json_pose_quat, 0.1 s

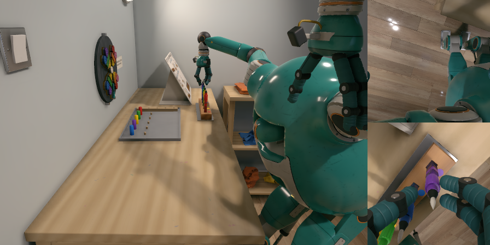R 116 -731 140, 1 1 -100, -89 -45 -1, 23, tips 0 -20 145, 12 20 146, -12 19 147. L 242 285 310, 0 0 -100, 0 -100 0, 126, tips 0 75 145, 12 -74 147, -12 -74 147. Base. Camera 580 645 441, -23 -91 -35, -97 25 0
{"right": {"position": [0.116, -0.731, 0.140], "rotation": [0.008, -0.852, 0.524, 0.000], "gripper": 0.023, "thumb": [0.000, -0.020, 0.145], "index": [0.012, 0.020, 0.146], "middle": [-0.012, 0.019, 0.147]}, "left": {"position": [0.242, 0.285, 0.310], "rotation": [0.000, 1.000, 0.000, 0.000], "gripper": 0.126, "thumb": [0.000, 0.075, 0.145], "index": [0.012, -0.074, 0.147], "middle": [-0.012, -0.074, 0.147]}, "base": [0.000, 0.000, 0.000]}

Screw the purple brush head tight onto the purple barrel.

{"right": {"position": [0.115, -0.731, 0.141], "rotation": [0.012, -0.953, 0.301, 0.002], "thumb": [0.000, -0.021, 0.145], "middle": [-0.012, 0.020, 0.147]}}
